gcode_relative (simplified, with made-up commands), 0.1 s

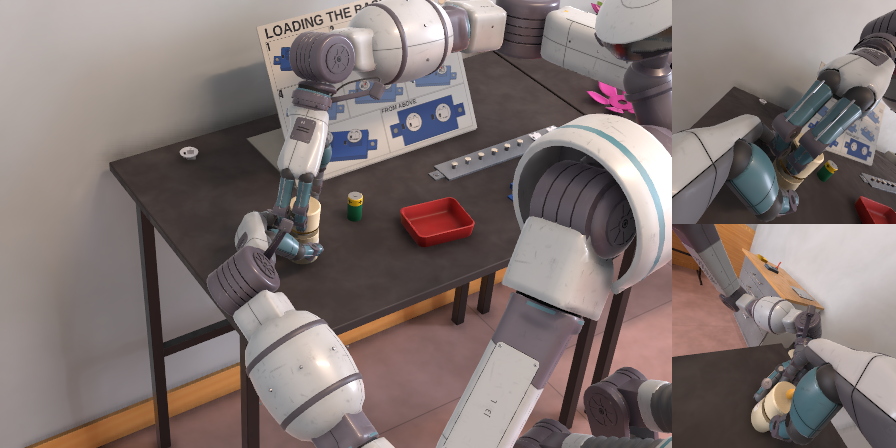R 556 328 98, 0 0 -100, -49 87 0, 47, tips 21 23 153, 29 92 155, 6 90 154. L 558 333 36, 0 -87 -49, -100 0 0, 47, tips 22 -25 153, 30 -91 155, 6 -93 155. Camera -585 1274 1214, 59 -53 -61, -64 -76 4

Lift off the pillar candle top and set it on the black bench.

T1 G91 G1 X0.1 Y0.1 Z0.9 A0.0 B0.0 C0.0 S31.2
T2 G91 G1 X0.0 Y0.0 Z0.0 A0.0 B0.0 C0.0 S31.9
